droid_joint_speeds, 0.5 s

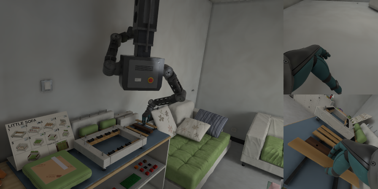R joints 8 46 -50 95 79 -68 -100, 273 -198 84, -1 0 -100, -56 83 1, 32, tips 15 23 124, 23 70 125, 6 70 125, -10 43 56. L joints 133 -8 -84 68 57 -89 19, 530 -138 912, 67 51 -54, -71 65 -27, 96, tips 15 12 123, 21 -106 124, 4 -106 125, -13 -107 122. Torso joints 584. Base. Camera -1442 463 864, 92 -31 -25, -30 -95 9

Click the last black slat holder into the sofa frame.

[0.06, -0.12, 0.01, -0.38, 0.06, 0.00, -0.28, 0.82, -0.002, -0.008, 0.004, 0.001, 0.004, 0.000, 0.001, 0.004, 0.000, 0.000, 0.000, 0.000, 0.00, 0.00, 0.00, 0.00, 0.00, 0.00, 0.00, 0.00, 0.000, 0.000, 0.000, 0.000, 0.000, 0.000, 0.000, 0.000, 0.000, 0.000, 0.000, 0.000, 0.000, 0.000, 0.000, 0.000]
